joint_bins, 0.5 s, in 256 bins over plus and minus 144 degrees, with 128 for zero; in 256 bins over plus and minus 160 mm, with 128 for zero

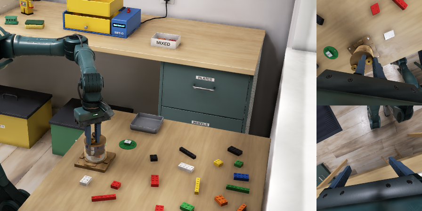R joints 97 65 -83 129 -79 98 -115, 341 -239 165, 0 0 -100, 0 100 0, 110. L joints 93 27 -93 78 -87 89 18, 539 133 106, 0 0 -100, -54 -84 0, 20. Torso joints 281. Base. Camera 1274 -1007 946, -36 81 -46, 90 43 5

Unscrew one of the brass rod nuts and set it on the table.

128 128 128 128 128 128 128 255 128 128 128 129 128 128 91 82 128 128 128 128
